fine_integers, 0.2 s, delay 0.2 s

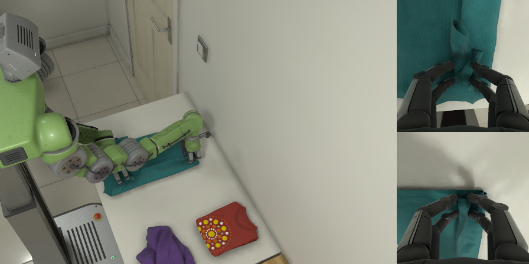R 602 -45 25, 0 1 -100, 0 -100 -1, 17, tips 19 -17 146, 18 16 146, -18 17 146, -18 -17 147. L 284 -21 30, 16 -11 -98, 0 -99 11, 30, tips 18 23 146, 18 -23 147, -18 -23 147, -18 23 146. Base. Camera 91 -1032 1658, 29 53 -79, 90 -43 5
60217,-4487,2474,-31357,34,64,1738,1860,-1691,14591,1842,1647,14638,-1842,1716,14620,-1842,-1652,14655,28360,-2150,3031,30185,184,2390,3044,1827,2316,14647,1842,-2328,14655,-1842,-2302,14651,-1842,2311,14643,0,0,0

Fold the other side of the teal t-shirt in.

60185,-3047,2391,-31183,27,19,3013,1860,-2291,14591,1842,2347,14638,-1842,2316,14620,-1842,-2251,14655,28390,-692,2951,30776,86,1941,3043,1827,2392,14640,1842,-2352,14665,-1842,-2377,14656,-1842,2342,14627,20,22,1
